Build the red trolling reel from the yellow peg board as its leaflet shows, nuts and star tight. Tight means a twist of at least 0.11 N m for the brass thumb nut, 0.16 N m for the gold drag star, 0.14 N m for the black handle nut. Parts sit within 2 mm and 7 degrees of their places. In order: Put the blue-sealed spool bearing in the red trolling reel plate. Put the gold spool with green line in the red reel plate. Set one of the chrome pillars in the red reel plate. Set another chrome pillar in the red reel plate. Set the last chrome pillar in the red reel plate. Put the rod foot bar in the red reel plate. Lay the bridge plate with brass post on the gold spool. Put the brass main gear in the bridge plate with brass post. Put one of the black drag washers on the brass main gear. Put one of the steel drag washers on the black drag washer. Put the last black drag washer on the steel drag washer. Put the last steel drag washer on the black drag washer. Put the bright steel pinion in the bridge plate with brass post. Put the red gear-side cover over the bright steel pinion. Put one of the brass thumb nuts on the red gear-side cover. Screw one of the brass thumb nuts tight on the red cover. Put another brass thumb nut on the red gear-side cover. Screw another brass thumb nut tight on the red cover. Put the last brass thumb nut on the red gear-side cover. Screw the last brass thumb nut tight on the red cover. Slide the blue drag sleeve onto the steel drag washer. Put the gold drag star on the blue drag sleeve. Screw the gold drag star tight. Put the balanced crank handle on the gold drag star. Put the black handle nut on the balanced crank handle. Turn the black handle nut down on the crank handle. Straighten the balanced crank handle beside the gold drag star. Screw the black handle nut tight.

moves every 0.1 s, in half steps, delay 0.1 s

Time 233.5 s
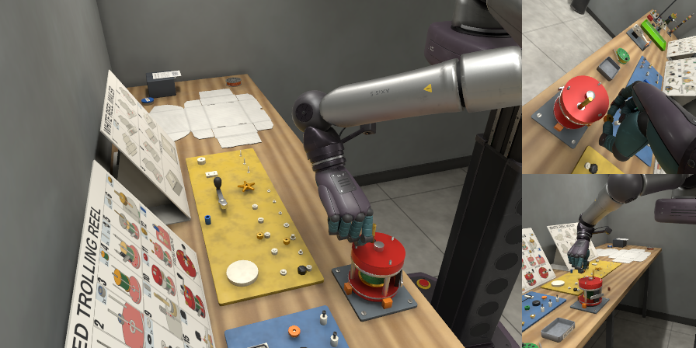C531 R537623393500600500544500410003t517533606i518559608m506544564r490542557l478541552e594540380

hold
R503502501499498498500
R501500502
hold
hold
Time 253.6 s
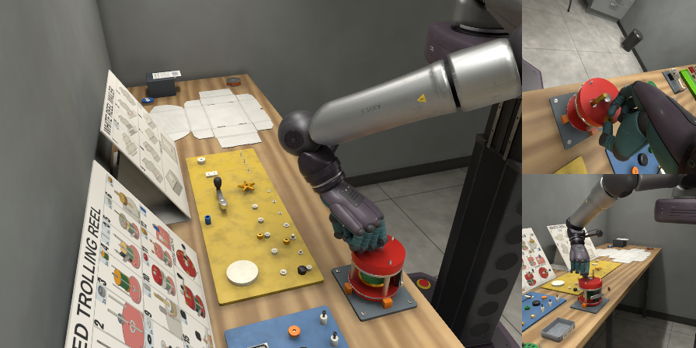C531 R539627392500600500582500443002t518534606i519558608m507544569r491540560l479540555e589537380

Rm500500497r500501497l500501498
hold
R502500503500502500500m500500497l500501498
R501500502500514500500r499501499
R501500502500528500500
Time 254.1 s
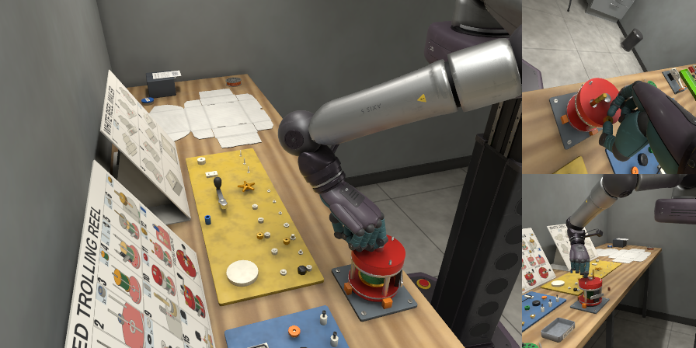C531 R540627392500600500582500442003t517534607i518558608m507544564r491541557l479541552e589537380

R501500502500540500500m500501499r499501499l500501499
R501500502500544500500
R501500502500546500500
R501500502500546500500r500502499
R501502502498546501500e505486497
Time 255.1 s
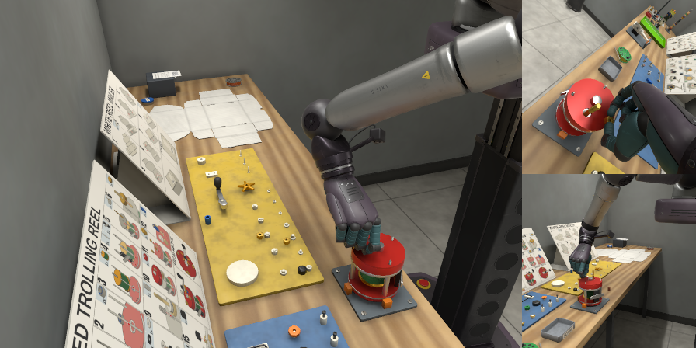C531 R540627392500600500535500406003t515534607i519558608m507545563r490543555l478542551e589529379

R499500503500546500500e513476495
R499502503500546500500
R499502503500546500500t508523485
R499500503500546500500
R499500503500546500500e517480494
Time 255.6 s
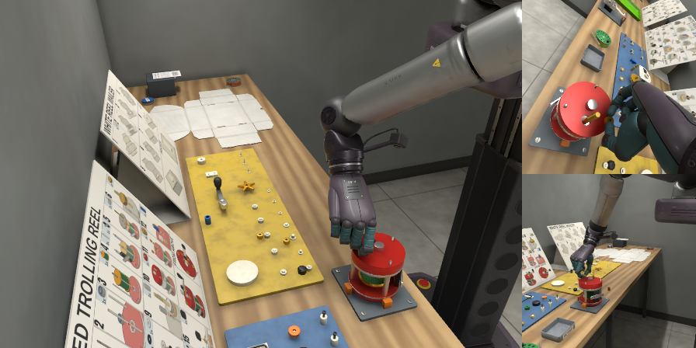C531 R540627392500600499504499400003t514534607i519558608m507545563r490543555l478542551e591524379

R499500503501546502500
R499502503501546502500
R499500503500546500500
R500500504500538500500
R500500504500528500500
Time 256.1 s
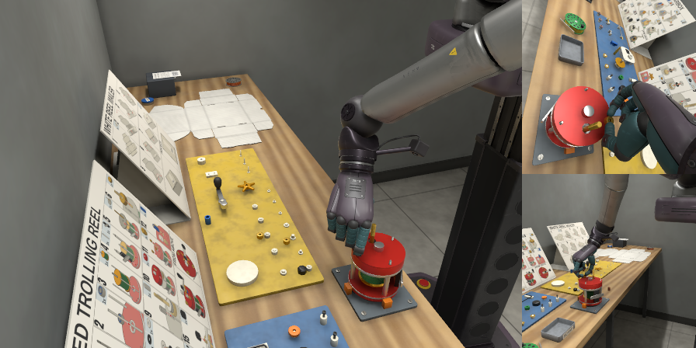C531 R539627392500600500472500404003t514534607i519558608m507545563r490543555l478542551e594519378

R500502504500520500500
R500502504500518500500e511494498
R500500504500516500500
R500500504500516500500
R499500505500516500500
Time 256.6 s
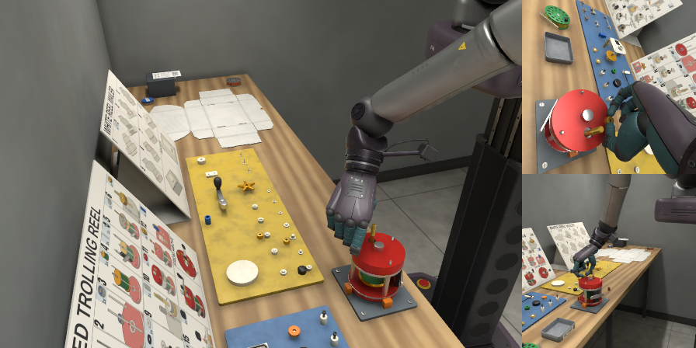C531 R539627392500600500459500409003t513534607i519558608m507545563r490543555l478542551e596516378

R499500505500516500500t511523484i505478483
R499502505500516500500
R499500505500516500500
R501498502500498500500
hold
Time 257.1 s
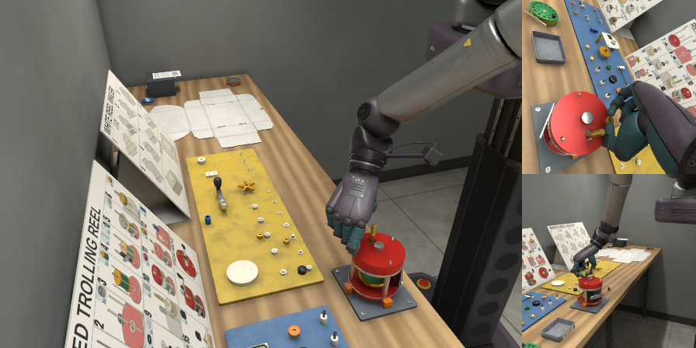C531 R539627392500600499450499414003t514534607i519558608m507545563r490543555l478542551e597514378

hold
hold
hold
Rt508518489i504482488
Rt503507497i501493497
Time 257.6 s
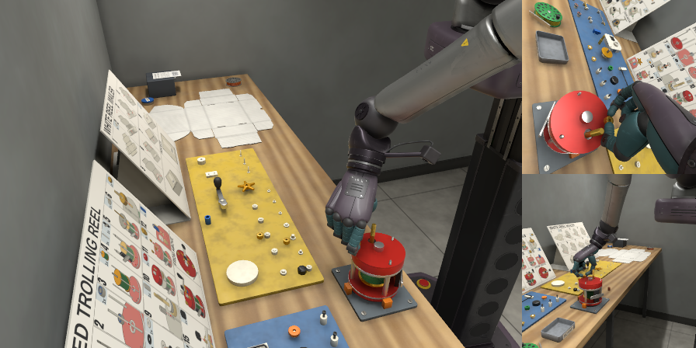C531 R539626392500600500454500411003t515534607i518558608m507545563r490543555l478542551e596514378

Rt500499500i500501500
Rt500496501i500503500
Rt500494501i500506500
R501500502t501493500i499508499m500499505r500498504l500498504
Rt502497499i499505499m500499506l500499503
Rt502500499i499502499m500500506r500498507l501498506
Rm499500506r500500504l500500503
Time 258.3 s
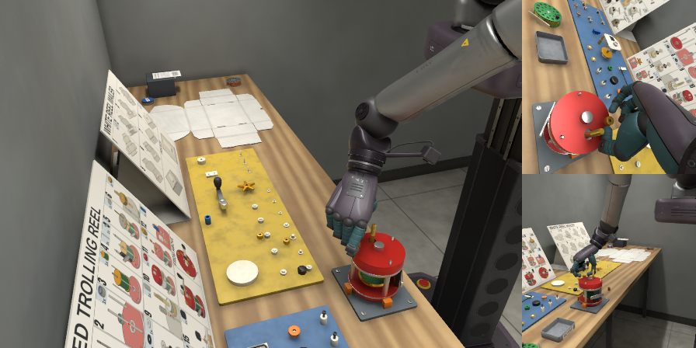C531 R539627392500600500453500412014t516527607i518566608m507544567r490542559l478541553e596514378

Rt501501500i500499500m499500505r500500502l500500503
Rr500500502l500500502
Rm500500502
Rr500500502
Rr500500502l501500501
hold
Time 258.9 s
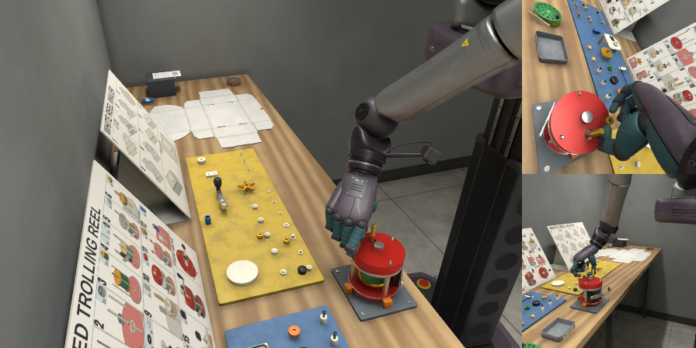C531 R539627392500600500453500412012t517528607i517566608m506543574r490541565l478540559e596514378

R501492502t500499500i500501500r500499501
R502482503r500499501l500499501
R495472508
R482470517500496500500e490490503
R458480535500492500500
R433500556500486500500
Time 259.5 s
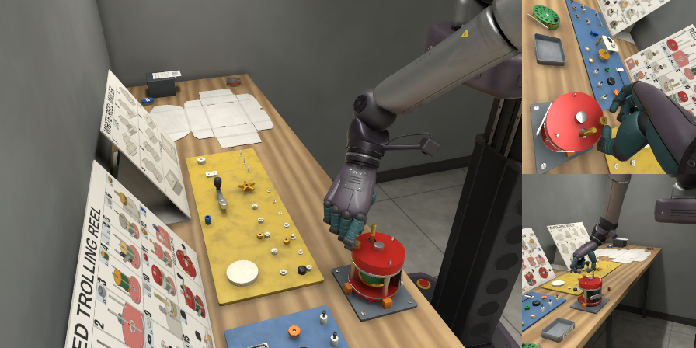C531 R538623393500600500454500411013t517527607i517567608m506544574r490540566l478539560e596512378

R411518574500482500500
R397530585500480500500e376570539
R393532590500478500500e378574550
R391532591500478500500e379576563
R393532590500478500500e386570571
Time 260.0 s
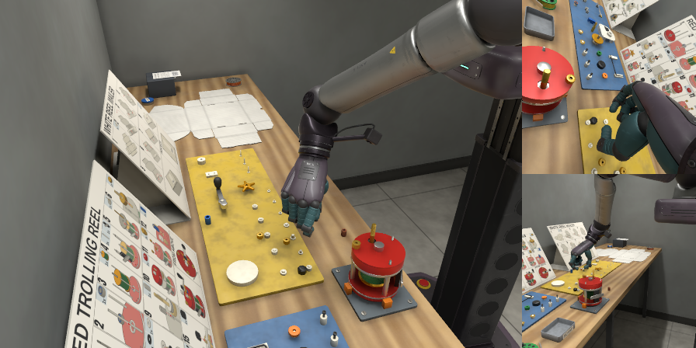C531 R518627408500600500466500406013t517527607i517567608m506544574r490540566l478539560e576522384

R393532590500478500500e389568583
R401540585498478501500e403564584
R416552574498482501500e418566584
R439560553500488500500
R465558530
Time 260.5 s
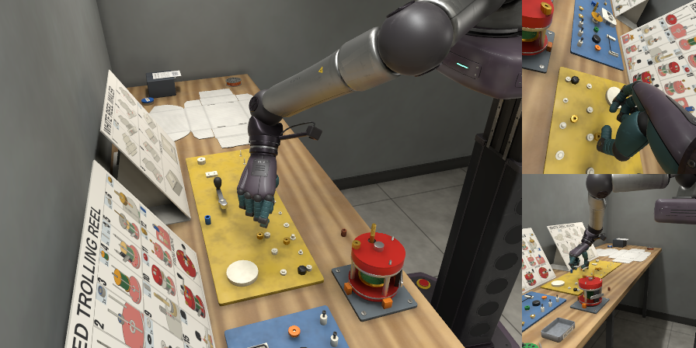C531 R498636425501600500481500402013t517527607i517567608m506544574r490540566l478539560e554536400

R485544514501496502500
R497526507
R499510503
hold
hold
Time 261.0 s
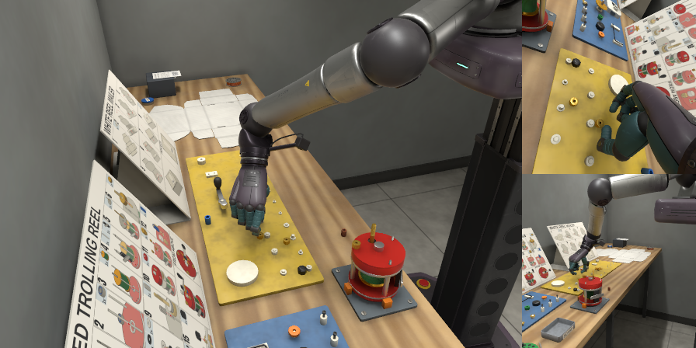C531 R494643428500600500483500401013t517527607i517567608m506544574r490540566l478539560e549543407

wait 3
R501512502
R501528502
R502538503
R502536503
R501530502
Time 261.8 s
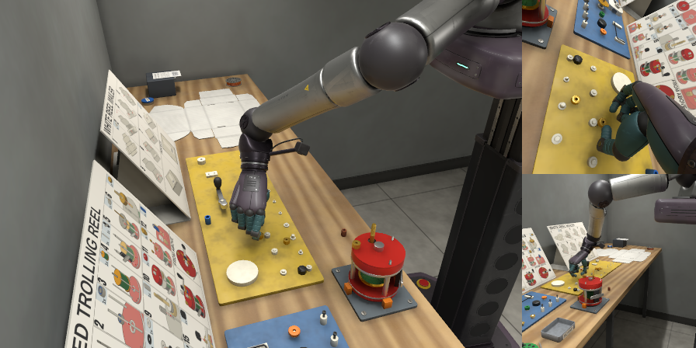C531 R494646428500600500483500401013t517527607i517567608m506544574r490540566l478539560e549545408

R503522501
hold
hold
hold
hold
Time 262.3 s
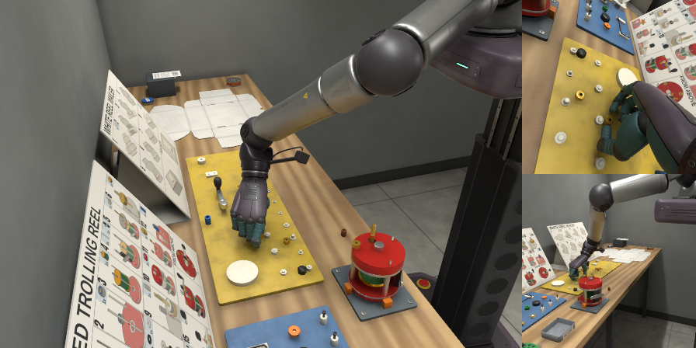C531 R494651428500600500483500401013t517527607i517567608m506544574r490540566l478539560e548547409

Rt500505500i500495500
hold
Ri500495500
Ri500495500
Rt500501500i500495500
Rt500502500i501495500
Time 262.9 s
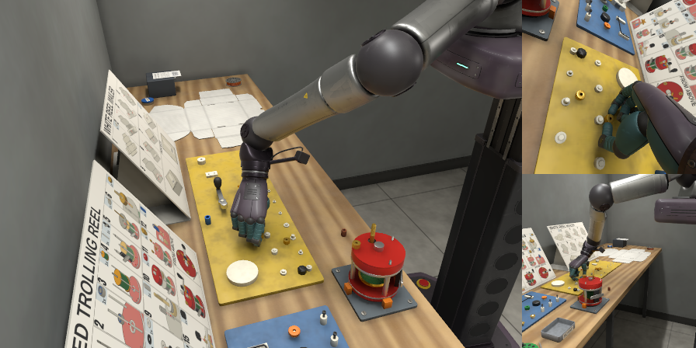C531 R494651428500600500483500401005t517532607i518561608m506544574r490540566l478539560e548547409

Rt500499499i500499499
Rt501502498i501497498m500500498r500501498l501500498
Rm500500497r500500497
Rt501504498i501496498m500500497r500500497l501500497
Rt500503499m500500497r500500497
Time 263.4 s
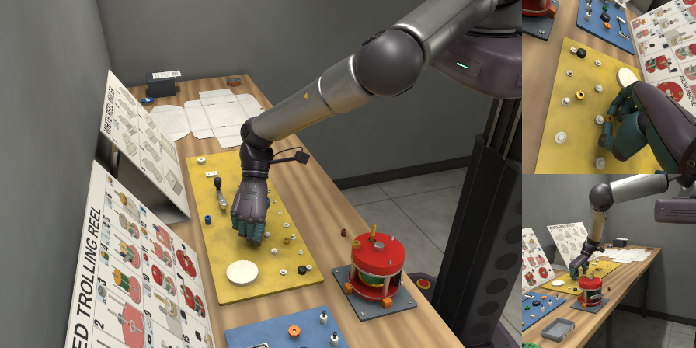C531 R494651428500600500483500401003t518533606i519559608m506544572r490540564l479539558e548547409

Ri500495498m500500497r500500497l501500497
Rm500500497r500500497
Rm500500497r500500497l500500498
hold
R501492502m500500497r500501498l500501499
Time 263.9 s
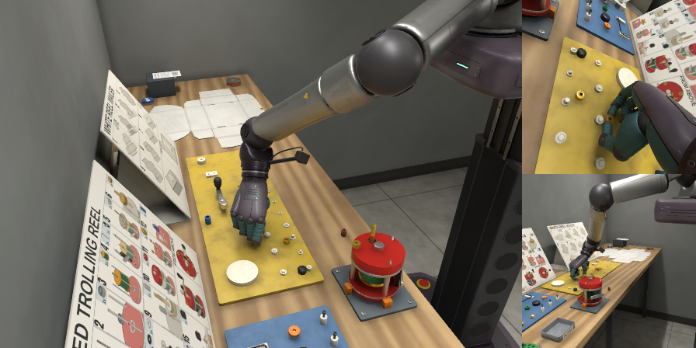C531 R494651428500600500483500401003t518533606i518558608m506544567r490540560l479539554e549547409

R501484502
R503468501e506484487
R508452498498502501500m500501499r499501499l500501499e512472477
R523432484498506501500e524456458
R544420469500512500500e540438439
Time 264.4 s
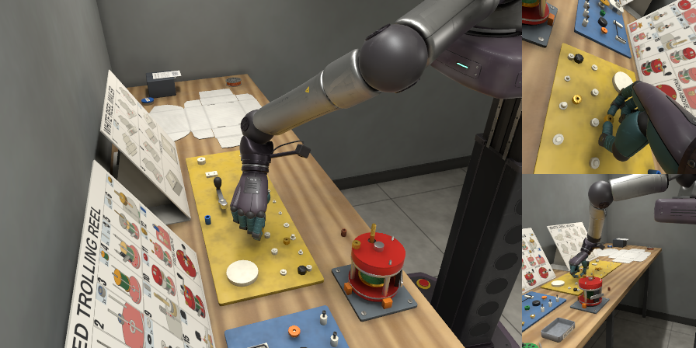C531 R495646427500600500482500402003t518533606i518558608m506544564r490541558l479541553e549545408

R567422448500518500500e560430425
R585432433499522498500e579428418
R596442426499524498500e592428419
R601446423500526500500e604426424
R601446423500526500500e611422429
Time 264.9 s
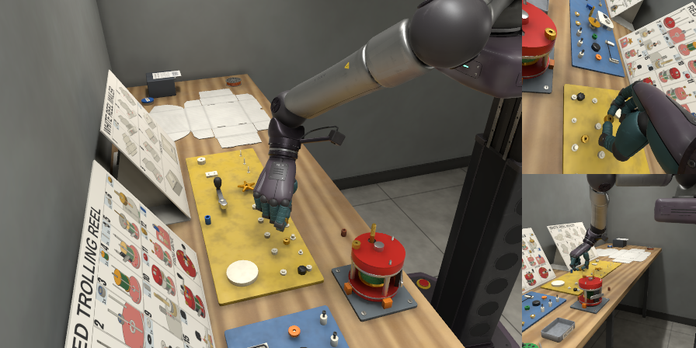C531 R510631415500600500469499405003t518533606i518558608m506545564r490541558l478541553e562531393

R603448422500526500500
R601448423499526498500
R601448423501526497500e628408461
R601446423502526499500e636410474
R603448422500526500500e642410485
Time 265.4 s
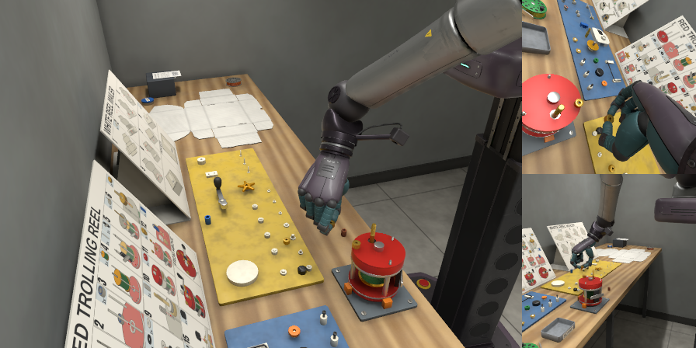C531 R530621399500600500451500413003t518533606i518558608m506545564r490541558l478541553e586514380

R601458423500524500500e638416497
R597474428500524500500e629432505
R578510444500520500500e597476503
R555542460500514500500e567520495
R530558480e533548489
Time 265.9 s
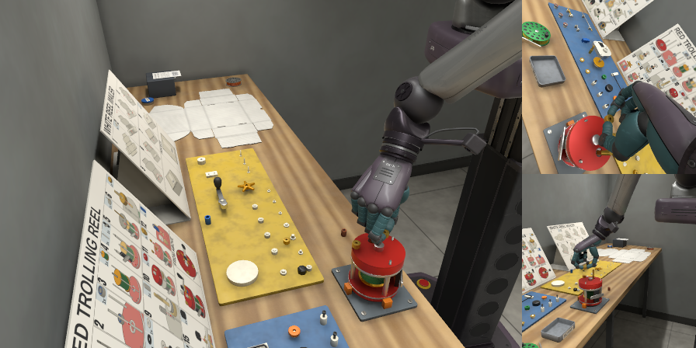C531 R549616384499600500438499422003t518533606i518558608m506545564r490541558l478541553e613499379

R513554490e514552489
R505536497
hold
hold
hold
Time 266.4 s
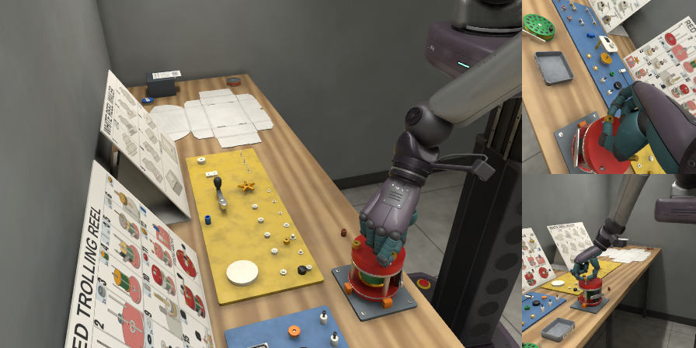C531 R551624382500600500436500423003t518533606i518558608m506545564r490541558l478541553e617507377

hold
R500500504
R500502504
R500504504
hold
R501504502
R499504503
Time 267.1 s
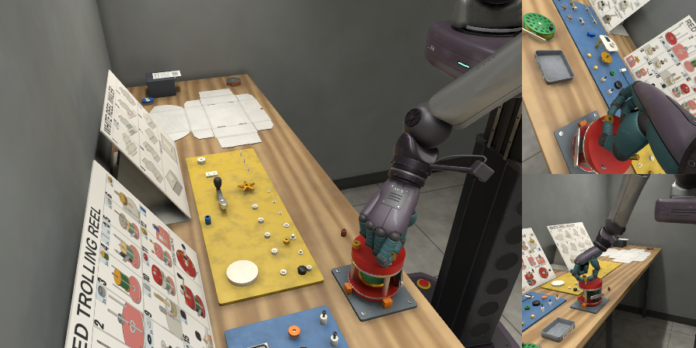C531 R551625382500600500436500423003t518533606i518558608m506545564r490541558l478541553e617508377

R499504503
R499504503
R501504502
R501504502
R501506502
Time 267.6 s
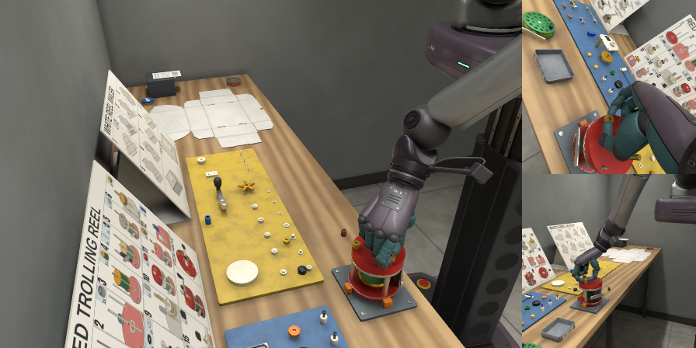C531 R551626382500600500436500423003t518533606i518558608m506545564r490541558l478541553e616509377

hold
R501502502
R501500502500502500500
hold
hold
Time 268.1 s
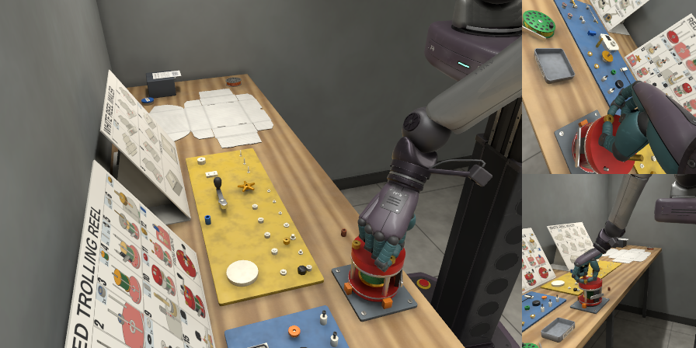C531 R551627382500600500436500423003t518533606i518559608m506545564r490541558l478541553e616509377

hold
Rt499502499i501496498r500501499
Rt500501500i500499500r500501500
Rt500499500i500501500r500499500
Rt500497500i499503500r500499500
Rt500495500i499505500
Rt500494501i499507500m500499505r500500502l500499502
Rt500498500i500504500m500499507r500498503l501498503
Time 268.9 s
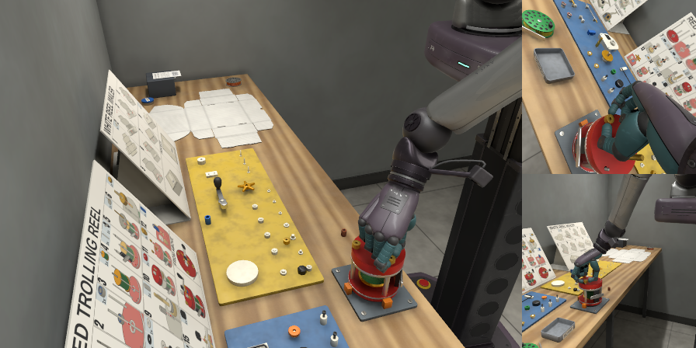C531 R551627382500600500436500424010t518529606i518563608m506545564r490541558l478541553e616509377

Rm500499507r500499506l501499505
R503500501m500500505
R513500495m500500503r500501503l500500503
R523502488m500500502r500500502
R533500489r500500502l500500502
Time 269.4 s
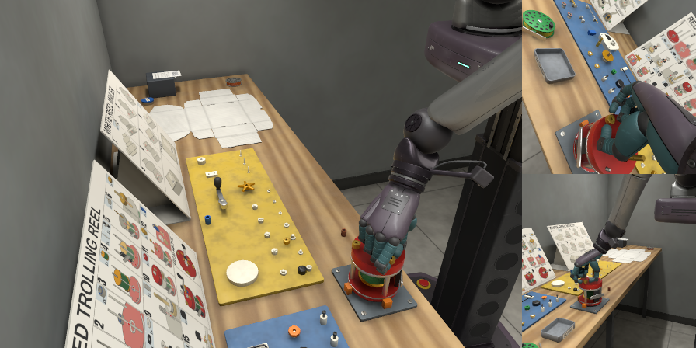C531 R552627381500600500435500424012t518528606i518566608m506543573r490540564l479539558e616509377

R539502500e541500503
R538500512
R531500521
R520498518
R510500513
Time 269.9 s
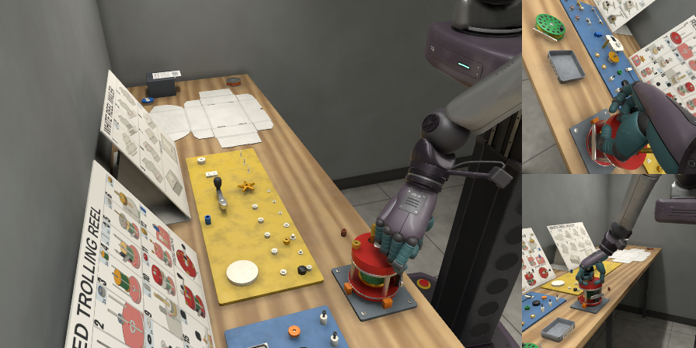C531 R559627382500600500436500424012t518528606i518566608m506543574r490540566l479539560e623509377

hold
hold
hold
Rt500505500i500494500
hold
Ri501494500
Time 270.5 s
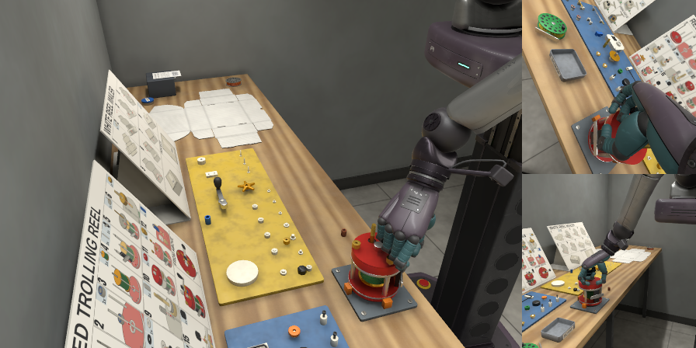C531 R560628383500600500436500424008t518530607i518563608m506543574r490540566l479539560e624510378

Ri501494500
Rt500501500i501494500
Rt500502500i501494499
Rt500503500i501494499
Rt500504500
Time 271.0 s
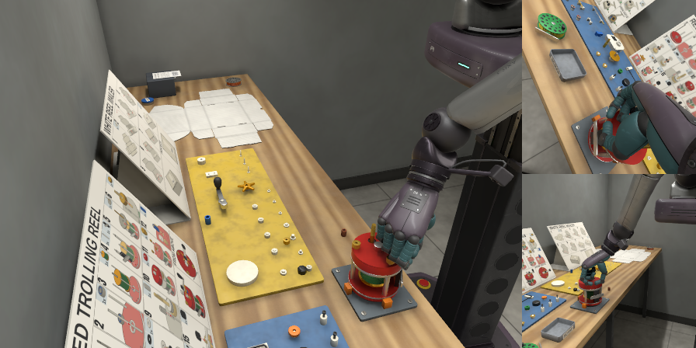C531 R560628383500600500436500424000t518534607i519554608m506543574r490540566l479539560e624510378

Rt500504500i500498500
Rt500503500
R498498504t500504500
R487498513t500505500
R473498521t500501499i500498499
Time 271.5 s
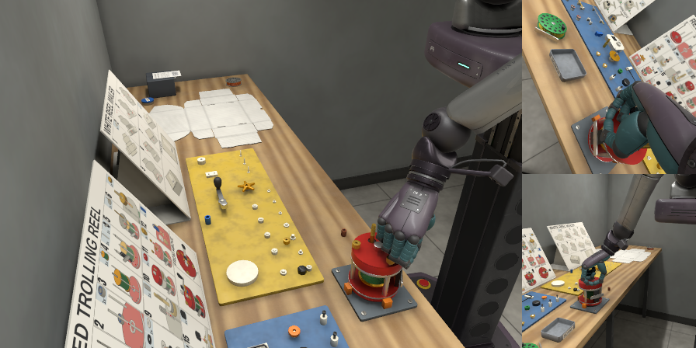C531 R560628383500600500436500424000t518539607i519552608m506543574r490540566l479539560e624510377

R467500511t500502498i500497498m500500498r500500498l500500498
R464500491m500500497r500500497e475502497
R463498478m500500497r500500497l501500497
R460498473m500500497r500501497
R461498470l500501498
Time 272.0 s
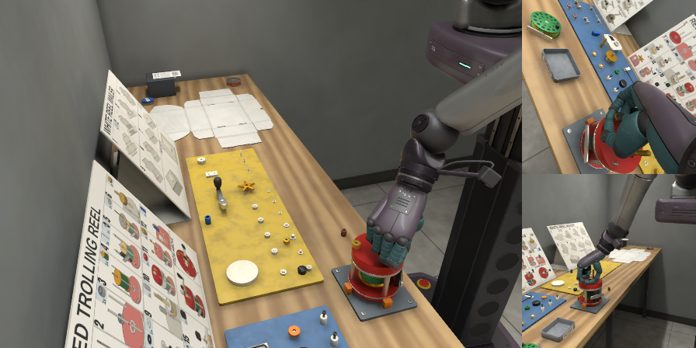C531 R554628381500600500436500423000t517539607i519550607m506543571r490540563l479539557e619510377

R464498468m500500498
R482498466t499506497i501497498
R510498473t497508496i501496498m500500497r500501498l500501498
R545498513m500500497r500500497e544502504
R567498553i500495497m500500497r500501497l501501498e556514504
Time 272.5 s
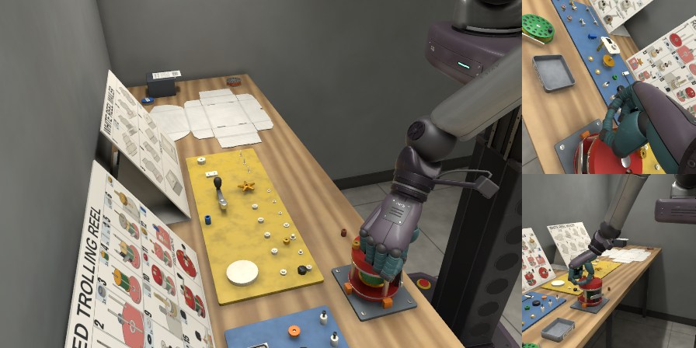C531 R551628375500600500435500424000t519539606i520549607m506543567r490541560l478541555e617508377

R545498571i500495497m500501497r500501497l500501498e535522500
R508498560l500501498e501524497
R477500523m500501498r500501498l500500498
R466500494t500505498i501497498m500501498r500501498l500500498
R460500480t499502499i500500499m500501500r500501500l501500500
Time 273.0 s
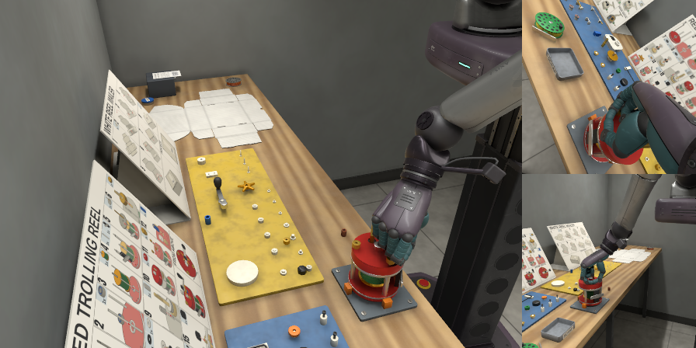C531 R557627384500600500436499423000t518539606i519549607m506545563r490543556l478542551e622511377

R459500471m500499502r500499502l501499502
R460498468t500502498i500500499m500499504r500499503
R463498466t500502498m500499504r500499503l500499502
R482498466t499505497i501497499l500499502e494492501
R509498472t497508496i501496498m500500499r499500500l501500500e520490502
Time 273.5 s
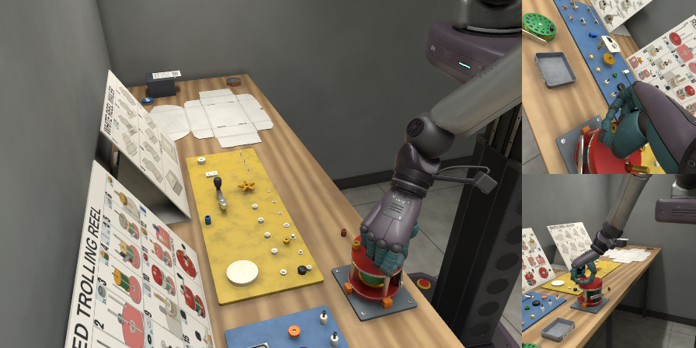C531 R551628377500600500436500423000t521537607i520550606m506544567r490542559l479541553e617509377

R545498513r499501498l500501498e544502504
R566498552m500500497l500501498e556512504
R545498571m500501498r500501498l500501498e533522501
R507498559t500507497i500495497m500501498r500501498
R478500525
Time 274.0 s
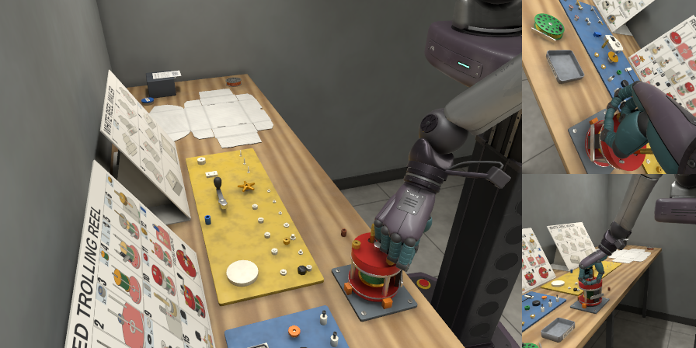C531 R558627383499600500435500424000t518540606i521550607m506545564r490543557l478542552e624510377

R466500494t500504498i499498499m500501498r500501498l500500499
R467500473t499501499i498500500m500500501r500499500l500499500
R466498467m500499503r500499502l501499502
R462496467m500499504r500499503l501499503
R463496466m500499503r500499503e481490500
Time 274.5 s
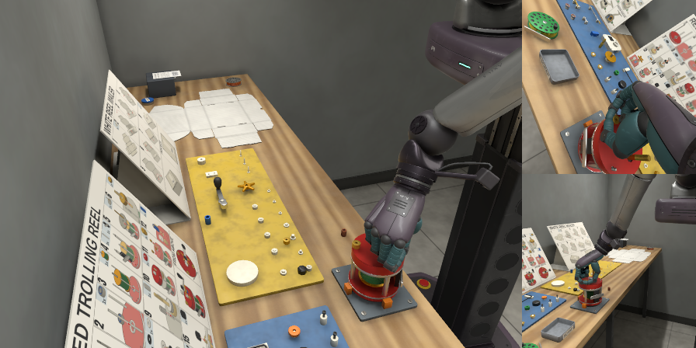C531 R553628380500600500436500423000t518538606i520549607m506544565r490542557l478541552e619511377

R483496464t499506497i501498499
R510498473t498509496i501496498m500500499r500500499
R545498513m500501498r500501498l500501498
R565500554i500496497m500500497r500501498e556514504
R545500571m500501498r500501498
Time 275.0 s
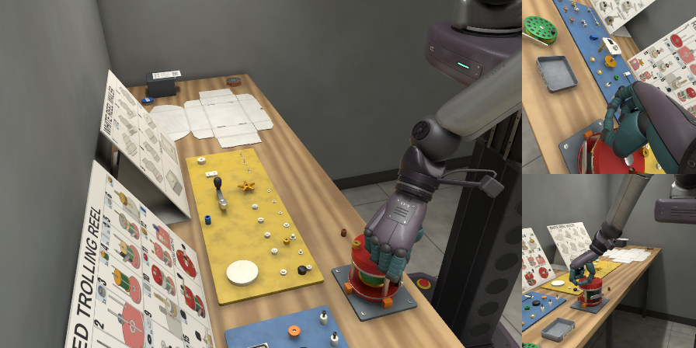C531 R554627377500600500435500424000t518540606i521550607m506545565r490542558l478541553e620509377

R508498560i500495497l500500499
R478498525m500501499
R466500494t499502499i500499500m500500499r500501499
R460500480t499501499m500499501r500500501l501500501
R457500472m500499503r500499502l501499502
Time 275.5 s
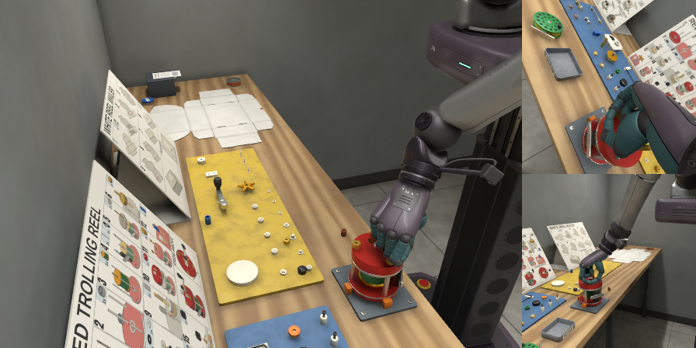C531 R556628383500600500436500423000t518539606i519550607m507545563r490543556l478541551e622512377

R460498468i500500499m500499504r500499503e474490499
R463498466i500501500r500499502l500499502e481494500
R483496464t499506497i501499499m500500502r500499502
R504498467t498508496i501496498m500500499r500500499l500501500
R513498476t498508496m500501498l500501498
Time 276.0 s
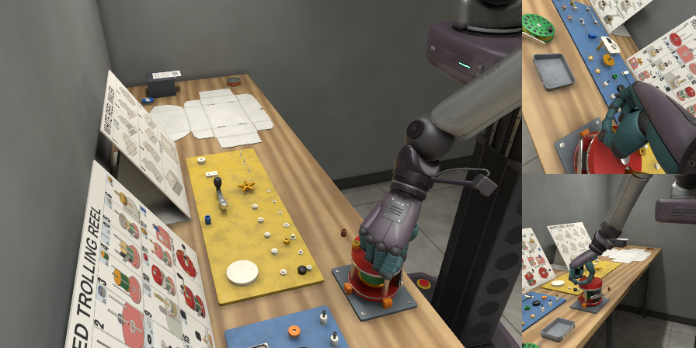C531 R551628376500600500436500424000t520538606i520550606m507544567r490541560l478540554e618510377

Rm500500497r500501497
Rm500501497l500501498
Ri500495497r499501498
hold
Rt499502499i500499500m500500499l500500499
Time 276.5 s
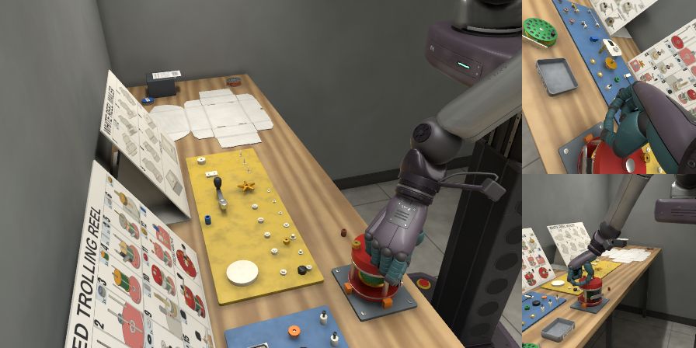C531 R552628373500600500435500424000t518540606i519550607m507545563r490543556l478542551e620509377

Rt499501499m500499502r500500501l501499501
R505498509m500499503r500499502l501499502
R530498538i500499499m500499504r500499503l501499503
R554498570e541516503
R540498579m500500502r500499502e531524500
R508498560e499524498
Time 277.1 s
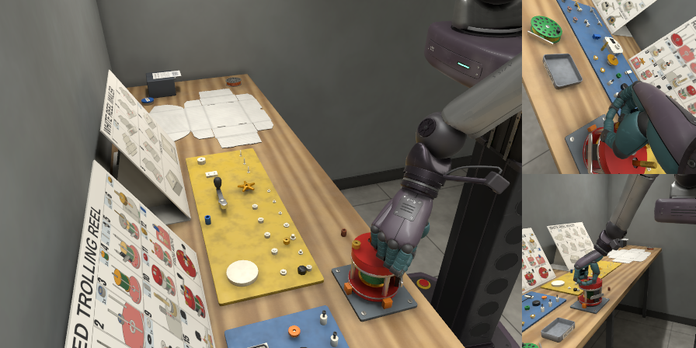C531 R557627380500600500436500424000t518539606i519551607m507544567r490542559l478541554e623509377

R477498523t500502499r500500501e475512497
R465500493e470500497
R462500479l500500501e471496499
R459500471e471492499
R460500468e469494500
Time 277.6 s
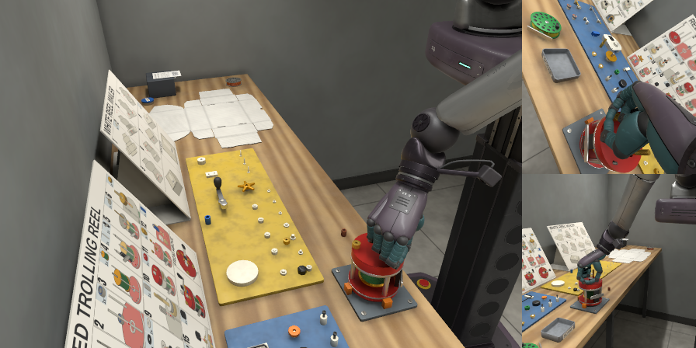C531 R555628382500600500436500423000t518538606i520550606m507544568r490542560l478541555e621512377

R463498466t500502499i500501500e472490500
R483498464t499506497i501497499e494490501
R509498472500500500500t498508496i501496498m500500499r500500498l501500498e514492503
R545498513t498508496m500500497r500501497l501501498e543502505
R565498554i500496498l501501498e554512505
